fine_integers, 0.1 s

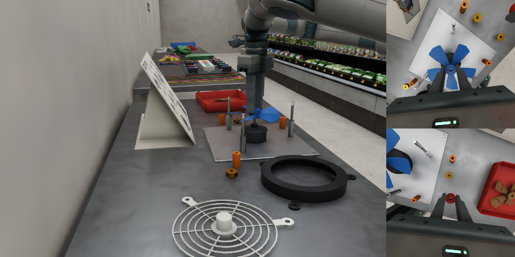R 607 -234 928, 0 1 -100, 51 -86 0, 30. L 572 -11 932, 0 0 -100, -45 -89 0, 33. Camera 469 959 1189, 29 -90 -32, -96 -29 -3
60695,-23436,92774,-30247,-8332,-66,2983,57166,-1100,93153,-30547,7254,-43,3255

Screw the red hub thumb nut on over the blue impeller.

60626,-23401,95749,-29821,-9949,-61,1991,57183,-1055,93143,-30563,7256,-47,2248
